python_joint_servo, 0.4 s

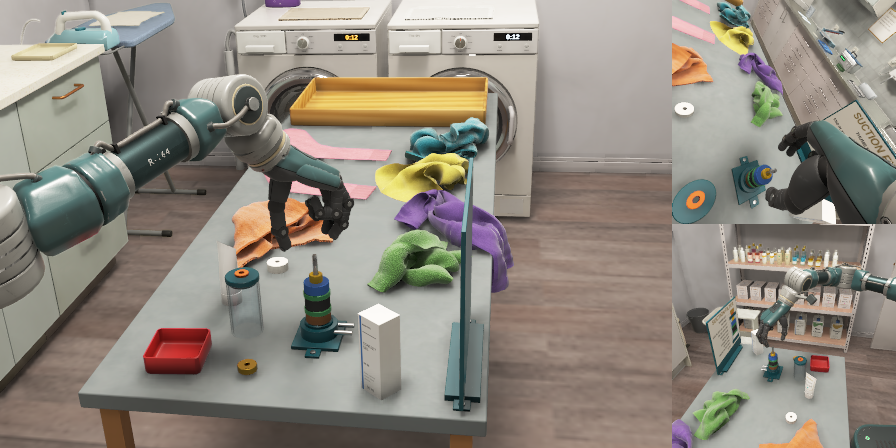R joints 89 46 -79 98 78 -66 21, 603 -98 157, -1 -1 -100, 85 53 -1, 53, tips 15 13 124, 24 80 125, 6 81 125, -10 41 66, -21 39 59. Torso joints 502. Base. Camera 654 -1123 629, -1 91 -41, 100 -1 -5
arm.servo_j([1.557, 0.806, -1.387, 1.707, 1.359, -1.146, 0.369])
arm.gripper.move(0.053)
arm.move_thumb(0.015, 0.013, 0.124)
arm.move_index(0.024, 0.080, 0.125)
arm.move_middle(0.006, 0.081, 0.125)
arm.move_ring(-0.010, 0.041, 0.066)
arm.move_little(-0.021, 0.039, 0.059)
torso.move(0.502)
base.move(0.000, 0.000, 0.000)

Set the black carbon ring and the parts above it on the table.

arm.servo_j([1.438, 0.809, -1.419, 1.702, 1.251, -1.035, 0.385])
arm.move_thumb(0.015, 0.012, 0.124)
arm.move_index(0.024, 0.081, 0.125)
arm.move_ring(-0.010, 0.041, 0.065)
arm.move_little(-0.022, 0.039, 0.058)
